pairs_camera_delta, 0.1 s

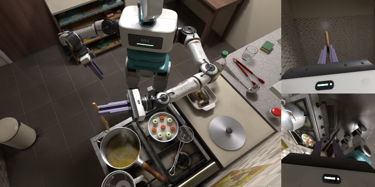R -242 -110 1062, 43 66 62, -22 -59 78, 40. L -156 68 682, -96 14 -26, -25 -85 47, 11. Base. Camera 1978, -1 -48 -88

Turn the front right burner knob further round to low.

R: position x=+0 y=+0 z=+0 rotation rx=-0.2 ry=+0.1 rz=+0.0 | L: position x=+0 y=+0 z=+0 grip=-10 | base forward=+0 left=+0 turn_left=+6.3
